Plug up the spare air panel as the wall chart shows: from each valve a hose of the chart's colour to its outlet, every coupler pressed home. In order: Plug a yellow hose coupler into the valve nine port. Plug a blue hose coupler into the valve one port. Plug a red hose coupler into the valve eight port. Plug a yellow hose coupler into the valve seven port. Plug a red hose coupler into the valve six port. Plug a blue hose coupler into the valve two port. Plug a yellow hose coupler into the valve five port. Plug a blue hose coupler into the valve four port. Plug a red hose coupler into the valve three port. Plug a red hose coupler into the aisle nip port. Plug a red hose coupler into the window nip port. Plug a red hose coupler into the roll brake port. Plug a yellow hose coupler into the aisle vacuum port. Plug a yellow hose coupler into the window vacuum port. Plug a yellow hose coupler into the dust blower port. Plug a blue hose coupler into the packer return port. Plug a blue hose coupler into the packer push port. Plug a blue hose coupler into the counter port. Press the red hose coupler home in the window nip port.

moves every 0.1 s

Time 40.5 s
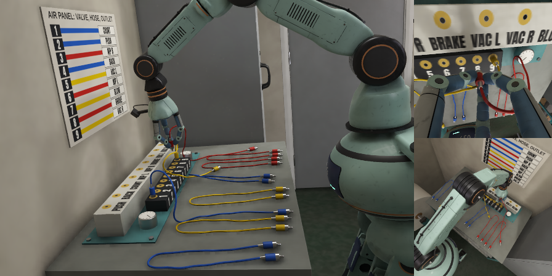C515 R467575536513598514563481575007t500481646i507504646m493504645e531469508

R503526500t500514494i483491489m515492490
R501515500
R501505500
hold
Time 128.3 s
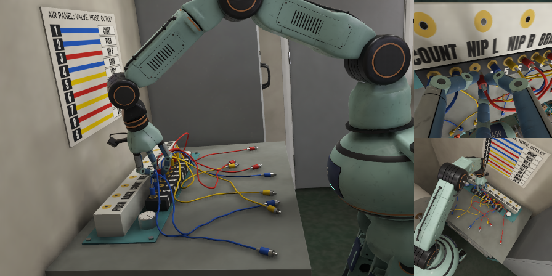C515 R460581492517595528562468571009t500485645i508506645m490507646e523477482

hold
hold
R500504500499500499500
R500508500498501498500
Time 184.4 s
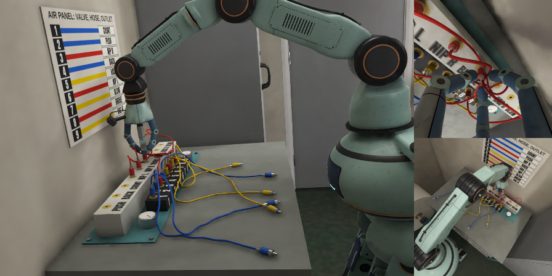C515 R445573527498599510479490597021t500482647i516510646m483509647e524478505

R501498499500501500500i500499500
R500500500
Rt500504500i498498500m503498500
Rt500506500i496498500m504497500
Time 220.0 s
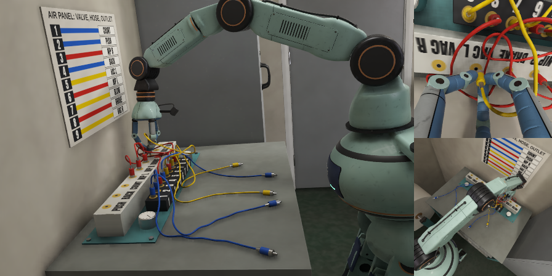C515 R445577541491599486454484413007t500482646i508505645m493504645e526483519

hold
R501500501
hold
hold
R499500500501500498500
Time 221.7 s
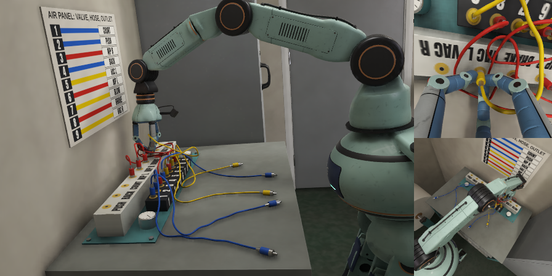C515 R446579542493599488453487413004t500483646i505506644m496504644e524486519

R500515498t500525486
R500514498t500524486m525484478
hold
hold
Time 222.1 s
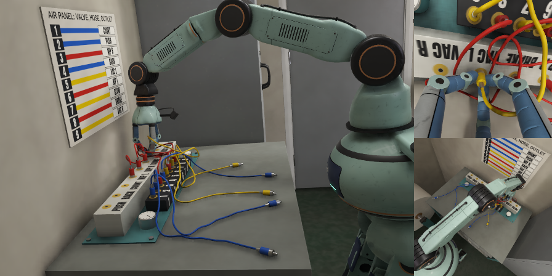C515 R445581542493599489453487413004t500483645i506506644m496504643e524487519

R500506499
R500502500t500519490i480486484m520487484
R500501500t500508497i495494495m504496496
R500500500t500498501i509502501m490505502
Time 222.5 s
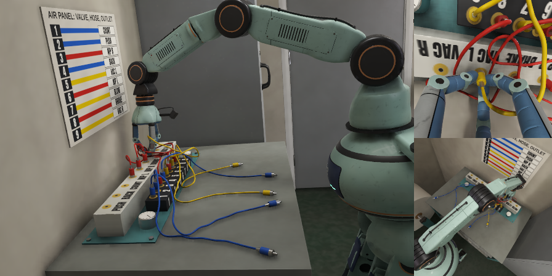C515 R445581542494599488453487413005t500483645i506507645m495504644e524487519

R501496501t500497502i512503502m486507503
R501491501t500496501i512503502m485507503
R500492500m491504502
Rt500499500i503501501m497501501
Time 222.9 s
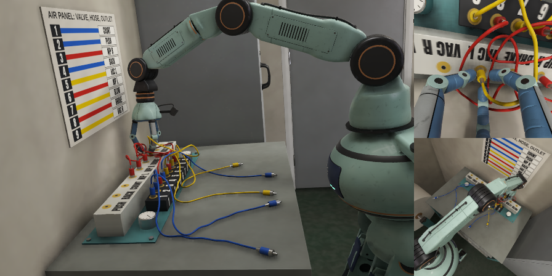C515 R446578542494599488453487413025t500479647i518510646m482511647e525486519

hold
Ri499500500m501499500
hold
hold
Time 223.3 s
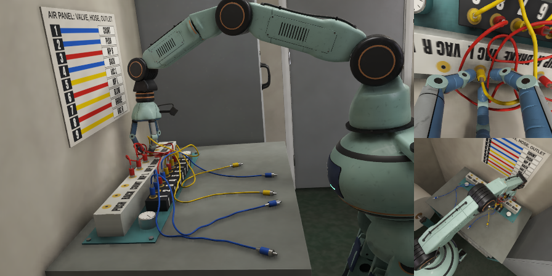C515 R446578542494599488453487413025t500479647i518510647m482510647e525486519

hold
hold
hold
R501488502
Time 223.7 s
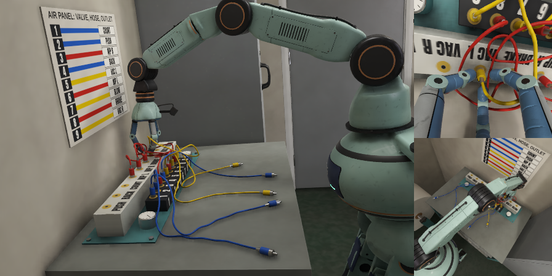C515 R446578542494599488453487413025t500479647i518510647m483510647e525486519

R501475504
R502463505
R506459505500501499500
R522467504502506498500
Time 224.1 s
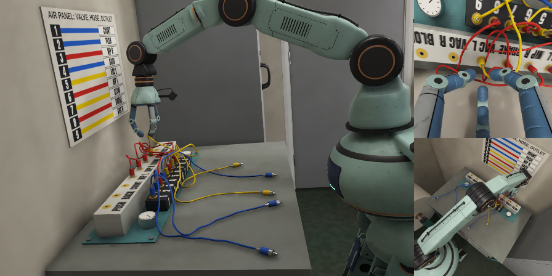C515 R447563544494599488453487413025t500479647i518510647m482510647e528479519

R540483501505512497500
R551500498508519495500
R555513496509524492500
R555520496509527490500
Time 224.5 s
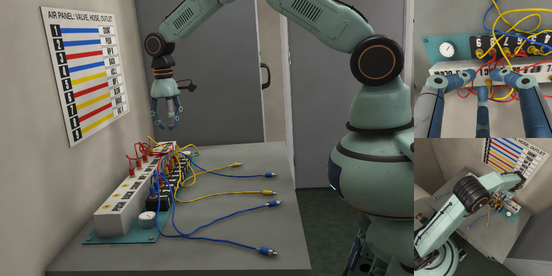C515 R468562543500600499430499428025t500479647i518510647m482510647e539461514

R554524496509528489500
R552528496508528488500
R549531496507527488500
R541533497505522489500
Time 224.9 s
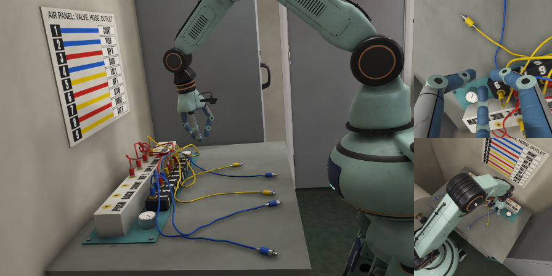C515 R491574541518598507409519464025t500479647i518510647m482510647e542457512

R532532498503517492500
R523527499501510495500
R515521499500504497500
R508511499
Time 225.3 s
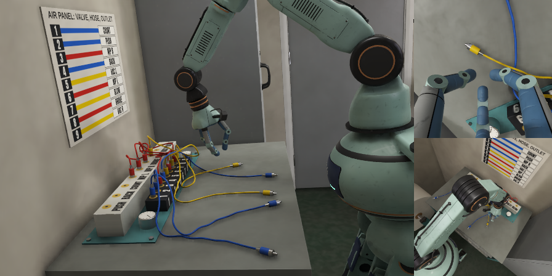C515 R502586540527596505406528480025t500479647i518510647m482510647e539461514

hold
hold
hold
R507506498500499500500
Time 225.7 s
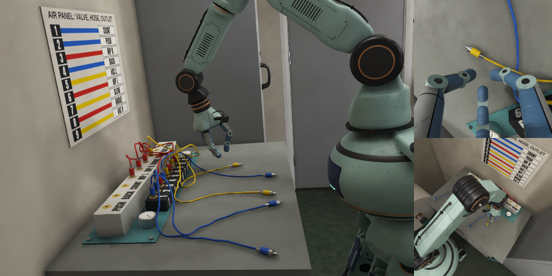C515 R503587540527596505406528480025t500479647i518510647m482510647e539462514

R515511496500498500500
R518513495500497501500
R517512495501497501500
R514512496
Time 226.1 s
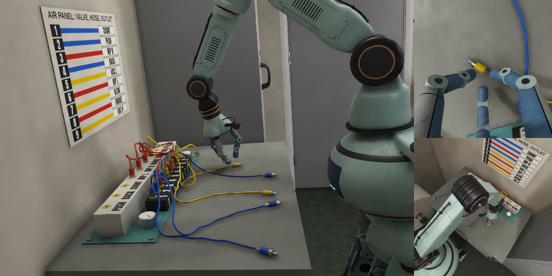C515 R511592538526596507407527477025t500479647i518510647m482510647e539461514

R509512498
R505510500
R503507500
R503504500
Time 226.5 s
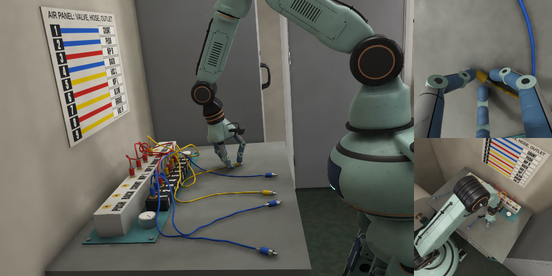C515 R513596537526596507407527477024t500480646i518510647m482510647e538462515

R504502501
R505503502
R504504502
R502504501
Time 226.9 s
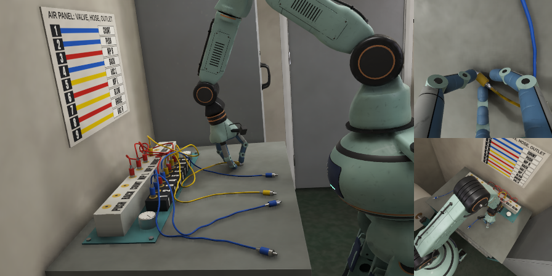C515 R514597538527596507407528477024t500480646i518510647m482510647e538462515

hold
Rt500499501
hold
Rt500500501m500501500
Rt500499501i496498500m505498500
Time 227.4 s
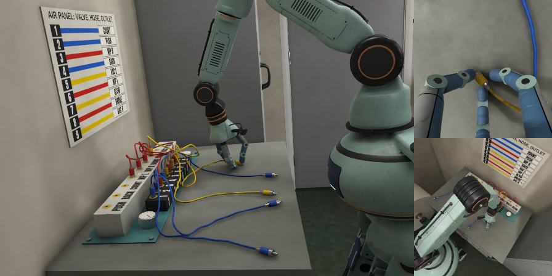C515 R515597538527596507407528477025t500479646i517510646m483510647e538462515

Rt500499500
Ri496498500m505497500
Ri496497500m505497500
Rt500499501i496497500m505497500
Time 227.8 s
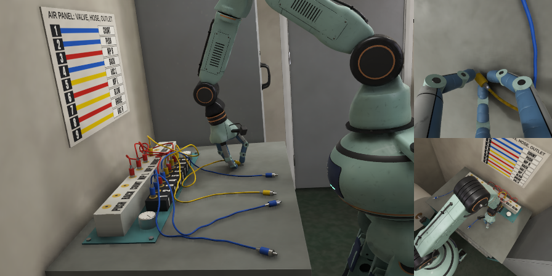C515 R515597538527596507407528477017t500478646i513507647m488507647e538462515

Ri496497500m505497500
Rt500499501i495497500m501499500
Rt500503499i495498497m506497497
Rt500505498i493497495m508496495
hold
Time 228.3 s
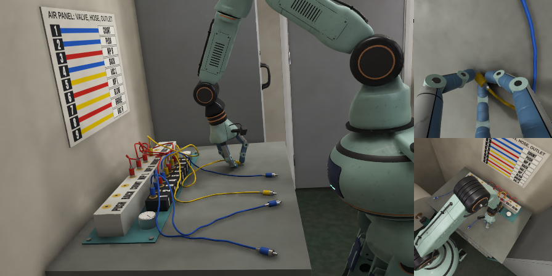C515 R515597538527596507407528477014t500479646i511506647m490506647e538462515

R500501500t500505499i493496496m509495495
R500498500t500506499i492495496m509494495
R500493500t500506498i491494495m510494494
R499487500t500508497i489495494m511494493
